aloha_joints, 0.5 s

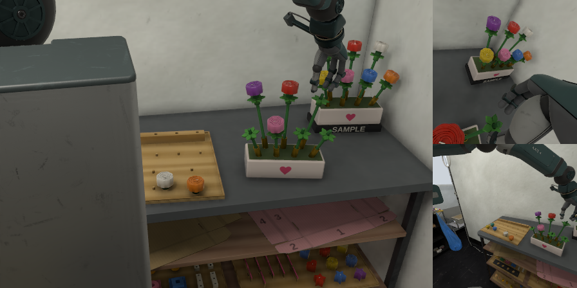R joints 57 76 44 30 11, 486 -618 234, 3 17 -98, 40 -90 -15, 40, tips 15 19 124, 24 75 126, 6 74 125. Torso joints 936. Base. Camera -433 -96 669, 83 -23 -51, -26 -97 2
[0.996, 1.334, 0.770, 0.531, 0.195, 0.42, 0.015, 0.019, 0.124, 0.024, 0.075, 0.126, 0.006, 0.074, 0.125, 0.936, 0.000, 0.000, 0.000]

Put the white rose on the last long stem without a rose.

[0.986, 1.008, 1.432, 0.166, 0.153, 0.52, 0.016, 0.014, 0.124, 0.023, 0.080, 0.126, 0.006, 0.079, 0.125, 0.936, 0.000, 0.000, 0.000]
